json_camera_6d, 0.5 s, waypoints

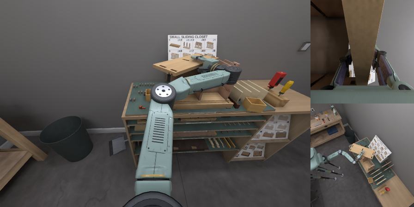R 252 -268 668, -43 -55 72, 0 -79 -61, 44. Base. Camera 511, 0 -80 -60
{"arm": {"position": [0.252, -0.268, 0.668], "rotation": [-0.901, 0.263, -0.345, 0.000, -0.795, -0.607], "gripper": 0.044}, "base": [0.000, 0.000, 0.000]}

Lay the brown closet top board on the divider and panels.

{"arm": {"position": [0.253, -0.268, 0.668], "rotation": [-0.902, 0.262, -0.343, 0.000, -0.794, -0.607], "gripper": 0.001}, "base": [0.000, 0.000, 0.000]}
